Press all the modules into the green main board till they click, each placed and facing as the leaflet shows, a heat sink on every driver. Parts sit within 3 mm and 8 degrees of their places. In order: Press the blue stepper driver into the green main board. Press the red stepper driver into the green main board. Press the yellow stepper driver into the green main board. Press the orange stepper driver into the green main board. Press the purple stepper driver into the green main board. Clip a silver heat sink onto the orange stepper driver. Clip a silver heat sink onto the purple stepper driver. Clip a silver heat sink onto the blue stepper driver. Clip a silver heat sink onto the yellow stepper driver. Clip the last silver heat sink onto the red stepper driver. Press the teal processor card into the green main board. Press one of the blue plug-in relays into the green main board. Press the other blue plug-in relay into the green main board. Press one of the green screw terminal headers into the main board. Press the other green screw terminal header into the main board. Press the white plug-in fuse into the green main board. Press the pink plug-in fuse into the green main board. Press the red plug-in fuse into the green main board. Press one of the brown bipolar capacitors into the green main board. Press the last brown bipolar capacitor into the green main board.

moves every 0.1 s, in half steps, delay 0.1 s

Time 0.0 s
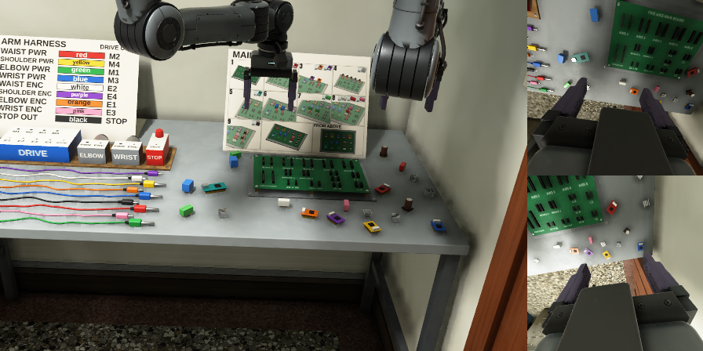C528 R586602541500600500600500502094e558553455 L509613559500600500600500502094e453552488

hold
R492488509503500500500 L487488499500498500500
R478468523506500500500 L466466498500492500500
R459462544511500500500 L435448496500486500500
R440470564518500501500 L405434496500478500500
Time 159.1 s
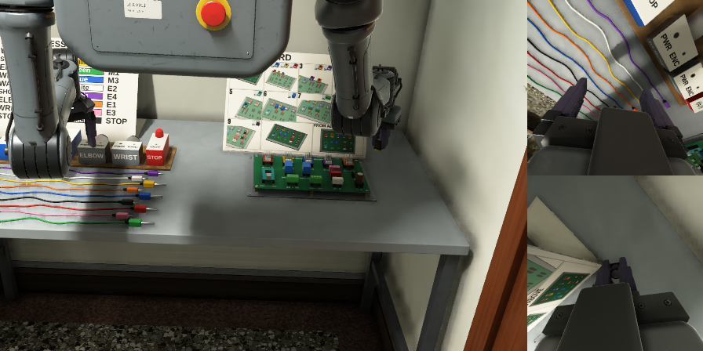C528 R590654604518595524580500440017e552593508 L389646554500600500575500566094e407603466

R450500414499576499500
R450502414499574499500
R451506418500572500500
R456508428500564500500
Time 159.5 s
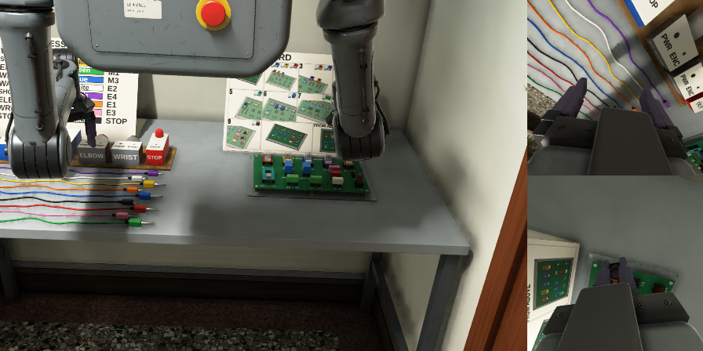C528 R579654585528596511536500407017e551598492 L389646554500600500575500566094e407603466

R467510444497548500500
R481512462497534500500
R491512480500518500500
R496510493500506500500
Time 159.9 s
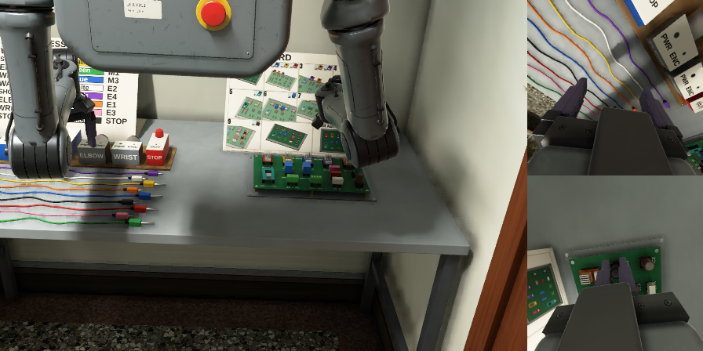C528 R572656574529596501503500400017e556598487 L389646554500600500575500566094e408603466

hold
hold
hold
hold
R503504500
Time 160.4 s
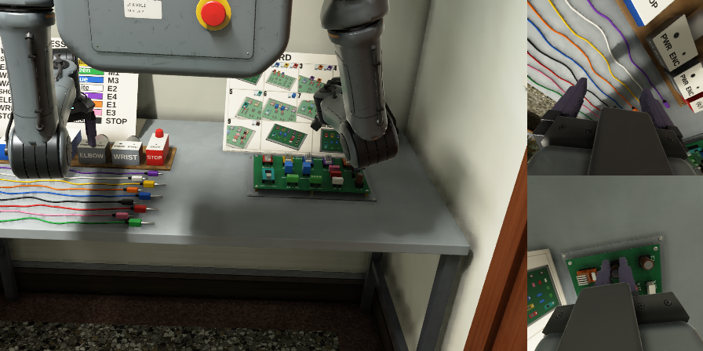C528 R572657574529596500502500400017e555599487 L389646554500600500575500566094e407603466

R504508498
R503512500
R500514500
R499518499
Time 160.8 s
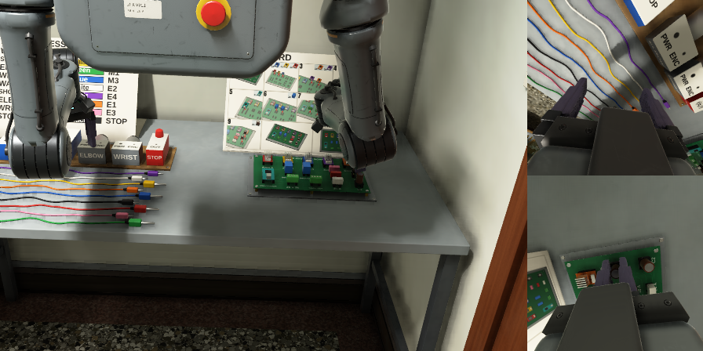C528 R572659574529596500502500400017e554599487 L389646554500600500575500566094e407603466

R498524496
hold
R498514496
R500504497
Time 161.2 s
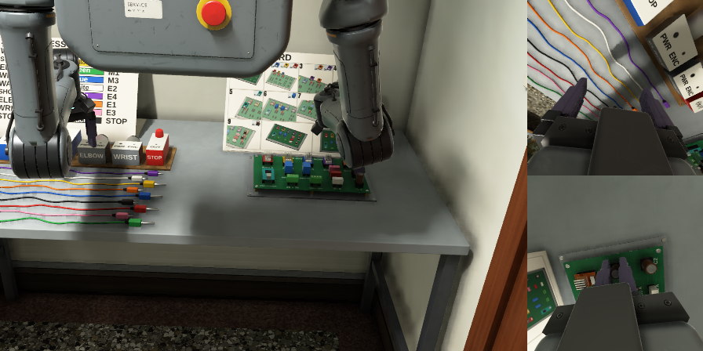C528 R572660574529596501502500400017e553599487 L389646554500600500575500566094e407603466

R499496499
R500494500
hold
hold
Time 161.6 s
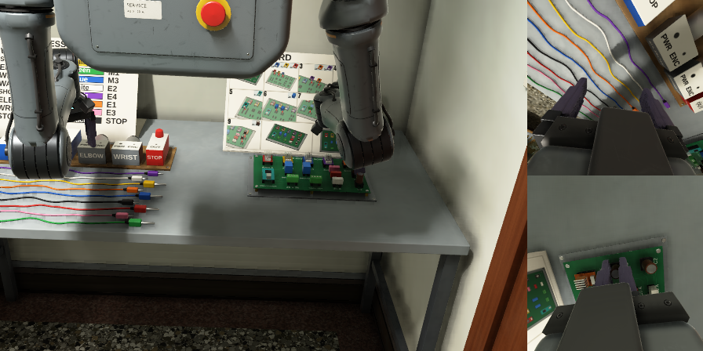C528 R572660574530596501502500400017e554599487 L389646554500600500575500566094e407603466

R500496500500500500510
R500496500500500500509
hold
hold
hold
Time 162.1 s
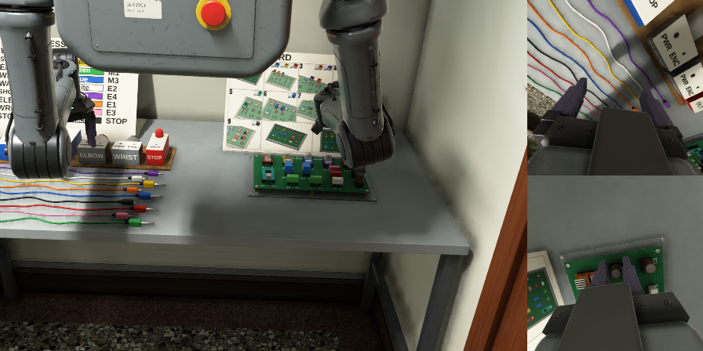C528 R572660574530596501502500400027e554599487 L389646554500600500575500566094e407603466

hold
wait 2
R500484500
R500464500
R504442498
